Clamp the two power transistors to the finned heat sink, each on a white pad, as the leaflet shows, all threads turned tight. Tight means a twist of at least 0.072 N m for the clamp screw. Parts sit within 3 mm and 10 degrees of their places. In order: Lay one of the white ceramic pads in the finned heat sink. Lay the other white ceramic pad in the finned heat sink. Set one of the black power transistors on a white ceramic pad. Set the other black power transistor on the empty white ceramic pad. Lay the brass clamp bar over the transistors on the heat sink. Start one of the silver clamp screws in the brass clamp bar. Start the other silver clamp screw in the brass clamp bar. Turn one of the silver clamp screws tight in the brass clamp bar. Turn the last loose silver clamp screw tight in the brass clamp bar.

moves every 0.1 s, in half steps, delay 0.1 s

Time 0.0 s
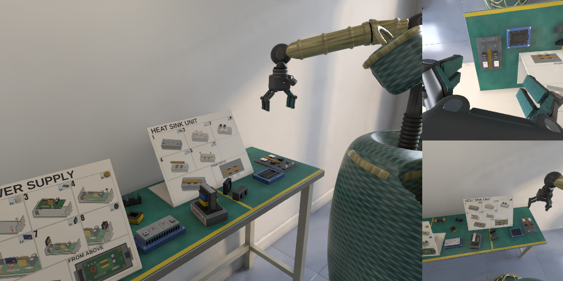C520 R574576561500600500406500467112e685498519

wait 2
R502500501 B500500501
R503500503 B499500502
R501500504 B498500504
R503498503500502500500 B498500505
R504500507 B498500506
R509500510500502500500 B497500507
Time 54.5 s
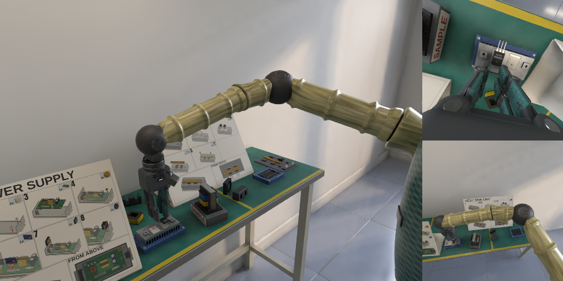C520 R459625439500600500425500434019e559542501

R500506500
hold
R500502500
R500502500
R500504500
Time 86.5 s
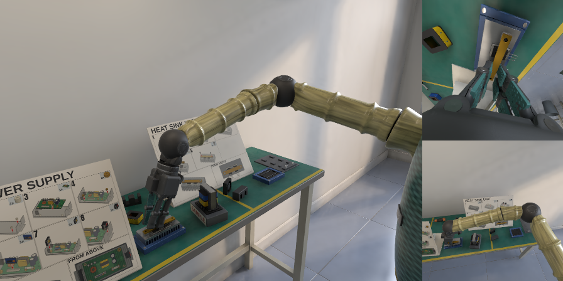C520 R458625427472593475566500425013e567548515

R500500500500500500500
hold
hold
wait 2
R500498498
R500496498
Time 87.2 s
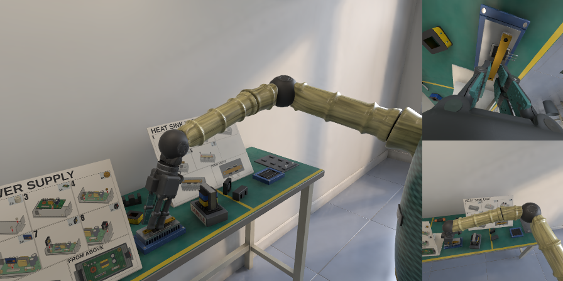C520 R458625427472593475566500425019e567548515

R500490500
R502484500
R502476501
R507470504500500500517
R524460521e524478523
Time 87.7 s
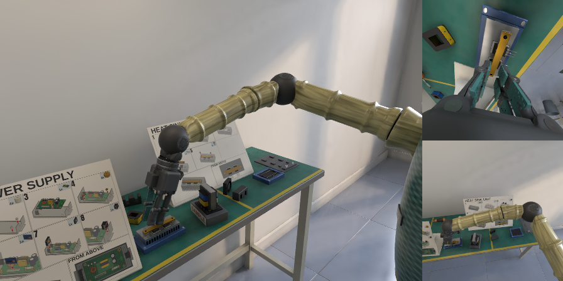C520 R459620427472593475566500425019e568545515

R543448541501500498500e541472539
R560442559503500495500e557468552
R571446569505500495500e566466557
R578448573505500495500e573468560
R581452574504500493500e577472559
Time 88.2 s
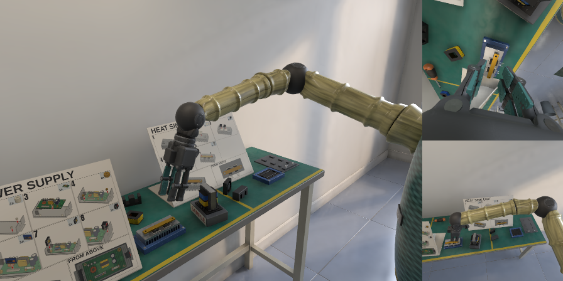C520 R475606442474594478566501425036e584536529

R583460576504500493500e581478558
R584470580504500493500e582482555
R587480581506500492500e587490556
R587488581506500492500e586496552
R587496583504500493500e590502551
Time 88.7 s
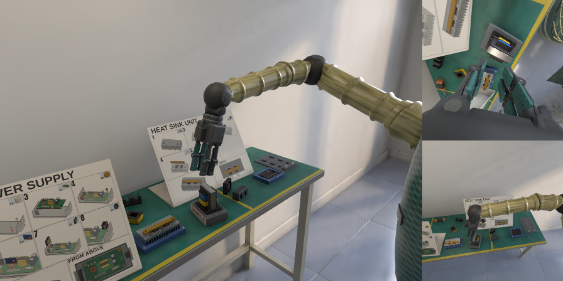C520 R498598464479596483566501425036e607532544

R587500583504500493500e593508550
R587506583504500493500e592512545
R587510583506500492500e593516542
R589512582506500492500e594518538
R589516581506500490500e596526537
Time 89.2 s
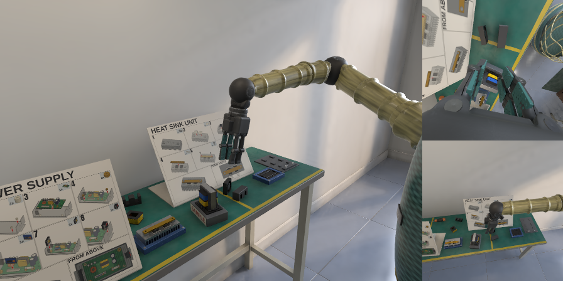C520 R519599484483598486566501425036e628535555

R587518581504500493500
R585522582504500493500
R587522581506500492500e595534523
R587522581506500492500e596542521
R587526581506500492500
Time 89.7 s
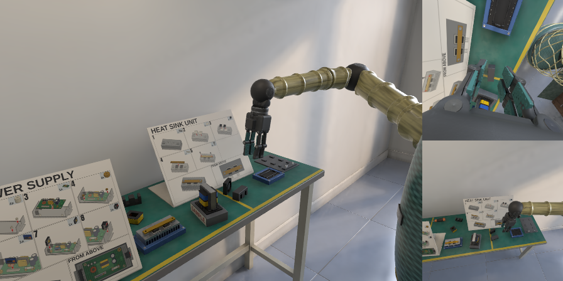C520 R545605508489599491566500425036e660545564

R587526581506500492500
R587524581506500492500
R587524581504502493500
R587524581504502493500
R587526581506500492500
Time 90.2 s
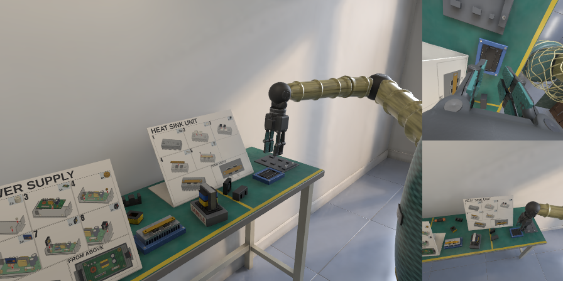C520 R566611528494600494565500424035e682554566

R582532580507500494500
R578542573506500492500
R559550555
R536552534505500495500
R517542516
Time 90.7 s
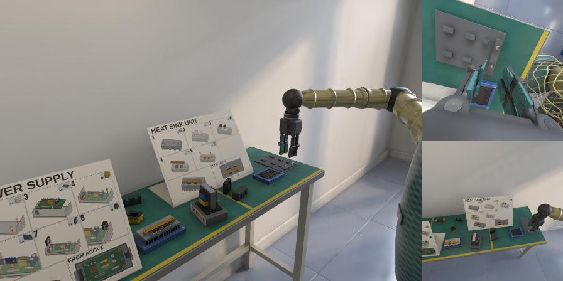C520 R585622546498600498565500424035e704568563

R505526503
R501514498
R500506500
hold
hold
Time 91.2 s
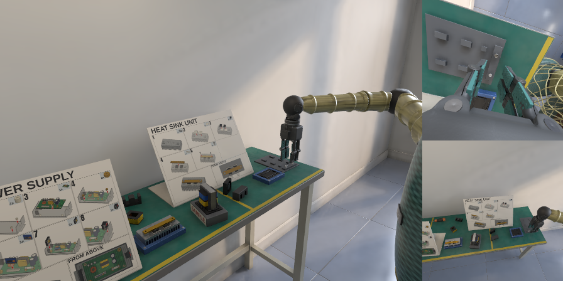C520 R586627548500600500565500424036e706570562

hold
R500506498502500500484
R498514499
R498520499
R500522498
R500520498
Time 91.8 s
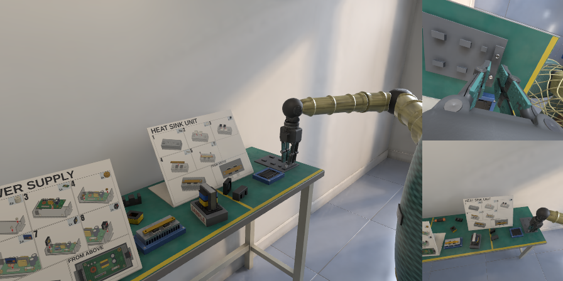C520 R586631547500600500565500424020e706570563

R500516500
R500512500
hold
R500502498
hold
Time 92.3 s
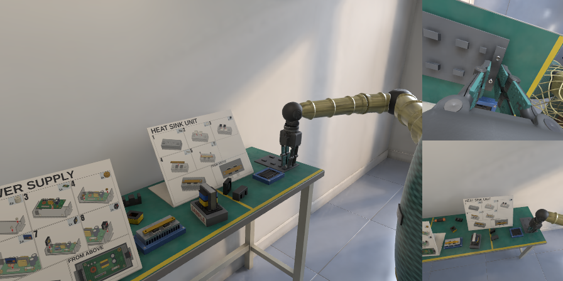C520 R586634548500600500565500424019e705570563

hold
hold
R500498498500500500481
hold
hold
hold
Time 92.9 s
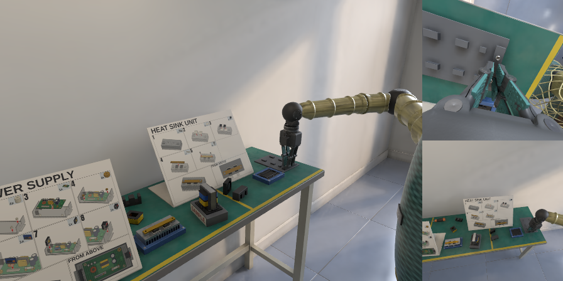C520 R586634547500600500565500424008e705570563

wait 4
R500498500
R500494500
R500488498
R501480498
R499470496
R492464494
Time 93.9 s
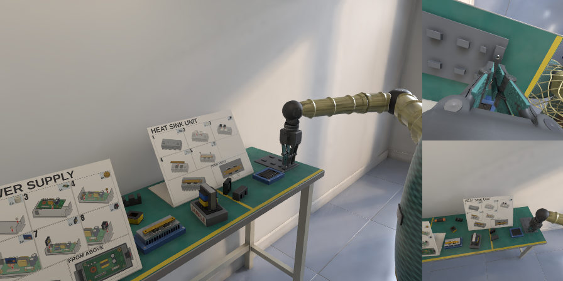C520 R586631547500600500565500424008e706570563

R484464487
R479470481e473488507
R478476479
R481484482
R487488489
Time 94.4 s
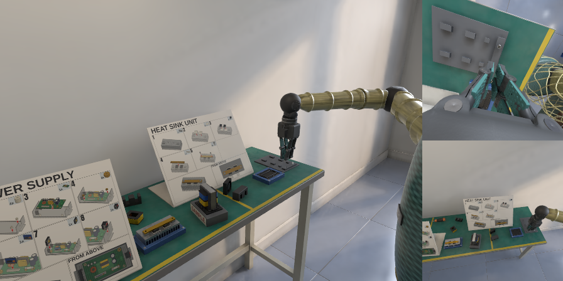C520 R582624544500600500565500424008e701567564

R492494494
R497498497
hold
hold
R497488495
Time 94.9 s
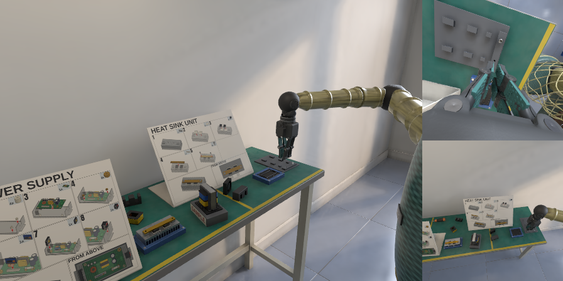C520 R580622542500600500565500424008e699566564

R489474490
R470464473
R451462453500496498500
R432464435500492498500
R419466426500490500500
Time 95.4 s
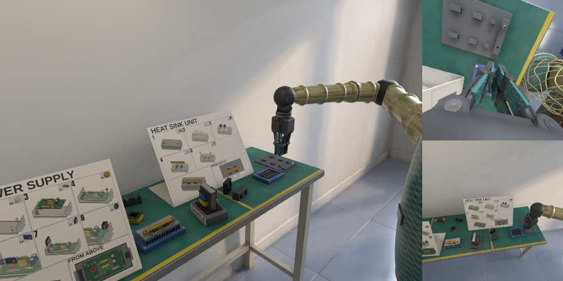C520 R570614533501600500567500426008e686557566

R414468421500488502500e390446499
R415468418499488502500e393452494
R415470418499488502500e394450488
R414468421500488502500e390450481
R414470421500488500500e391454476
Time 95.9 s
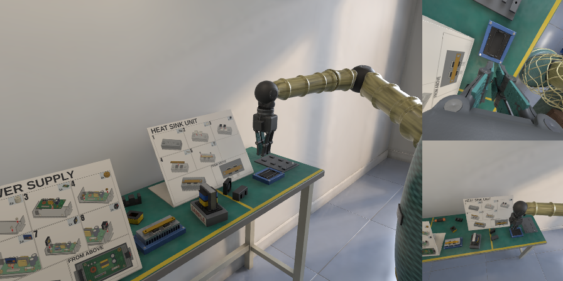C520 R550606514500600500574500433008e662545564

R413472419498488500500e392460472
R413476419499488502500e395464467
R413478419500488502500e393466461
R414482421500488502500e396472456
R413488419499488502500e397478452
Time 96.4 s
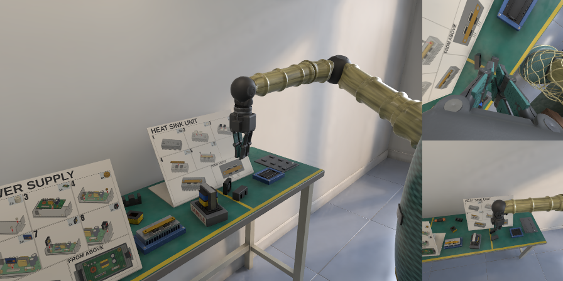C520 R526599492500600501582500442008e631534556

R413494419499488502500e398484448
R411496419500488502500e399488443
R411500419500488502500e398494439
R413506419500488502500e404498438
R414512421500488502500e407504435
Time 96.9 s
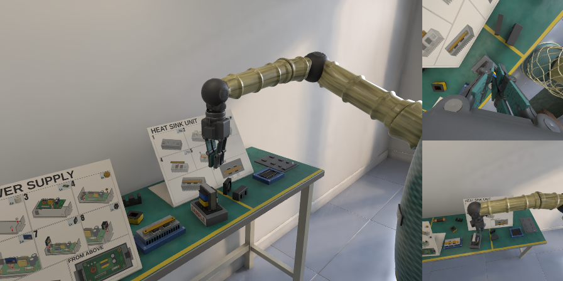C520 R502599470500600500588500452008e603529541

R414516421500488502500e408510431
R412518421499488502500e411514428
R414522421499488502500e415518425
R414528423500488502500e418522420
R415532425500488502500e421528419
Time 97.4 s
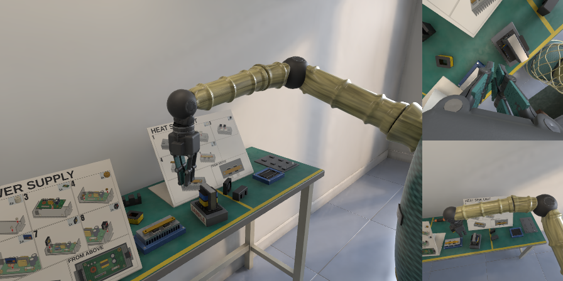C520 R479603448500600500593500462008e578532521

R415534425500488502500e425534416
R417536426500488502500e433536416
R430532437501490504500e446530425
R446526452501492504500e460524442
R464514472
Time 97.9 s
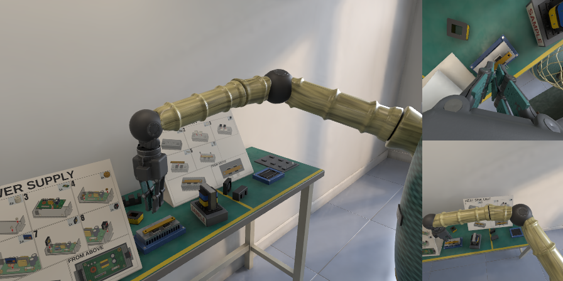C520 R457613428500600501596500473008e556542495

R480508487499498502500
R490504494
R496502499500498500500
hold
hold
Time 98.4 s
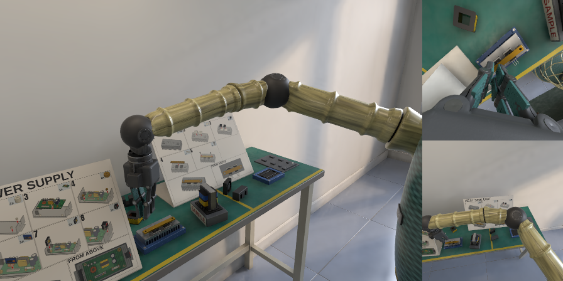C520 R453615425499600500597501474008e554543491

hold
hold
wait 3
R502500501
hold
hold
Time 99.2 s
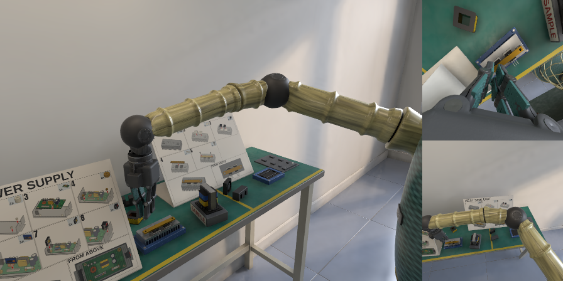C520 R454615426499600500597501474008e554543492

hold
Re499514504
Re497536511
Re493552514
Re493558514
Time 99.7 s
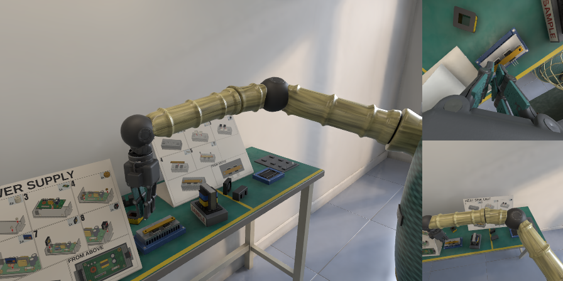C520 R454614426499600500597501474008e554546493

Re492562510
R500500498e493558506
Re492558502
Re494556501
hold
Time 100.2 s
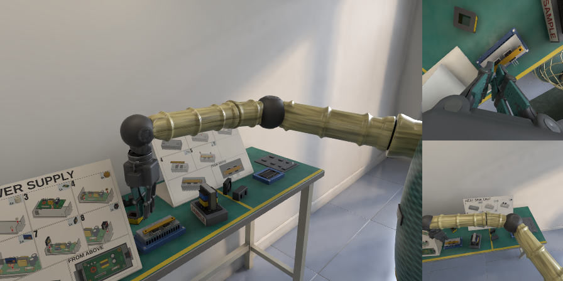C520 R454614426499600500597501474008e552562495

hold
hold
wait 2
R500502500
R500506500
R500510500
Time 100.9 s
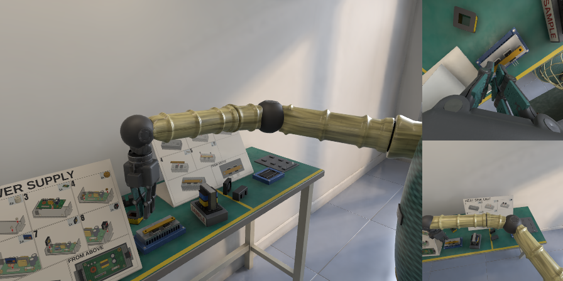C520 R454615426499600500597501474008e552566495

R502512500
R501510498
R500510498
R500510500
R500510500
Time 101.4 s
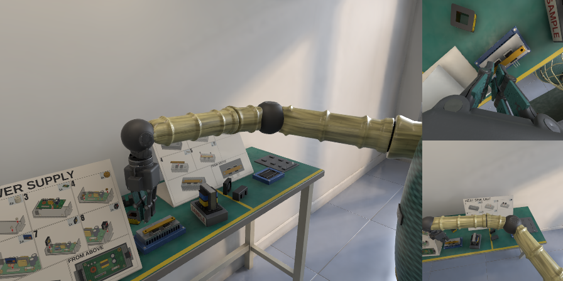C520 R454617426499600500597501474008e552567496

R500508500
R500510498e500512500
R500510500
R500510500
R500508500
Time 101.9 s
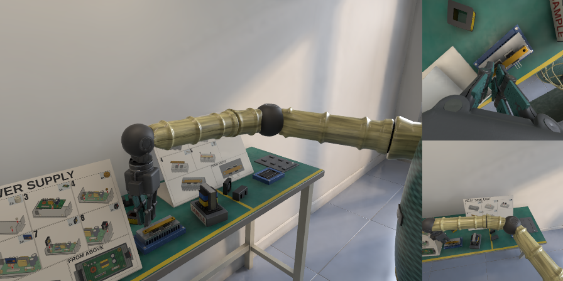C520 R454621426499600500597501474008e552570496

R502510500
R502510500
R500506500
R500504500
R500504500
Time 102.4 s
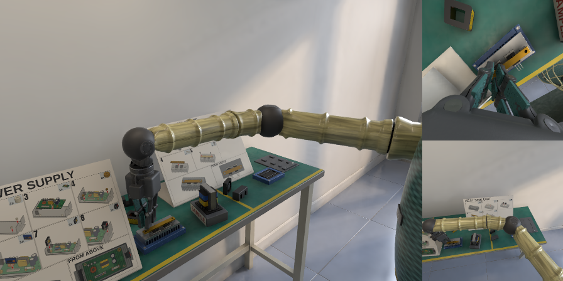C520 R454623426499600500597501474008e552570496

R500504500
R500504500
hold
R500500500
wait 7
R500498498
hold
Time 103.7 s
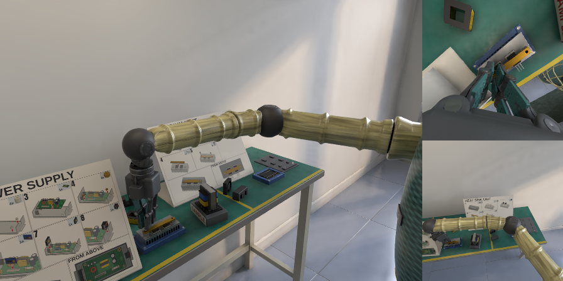C520 R454623426499600500597501474008e552570496

hold
hold
R500500500
R500502500
R500504500
R500504500
R500506500
R500500500
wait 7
R500498498
R501498498
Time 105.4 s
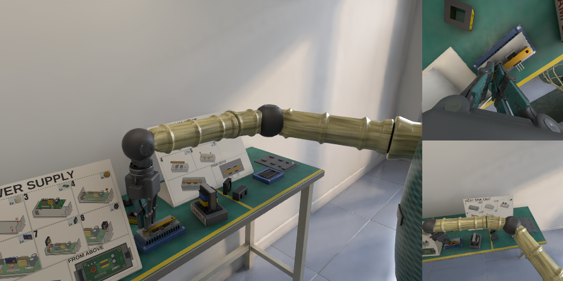C520 R454623426499600500597501474008e552570496

R504498499
hold
R500502500
hold
R500504498
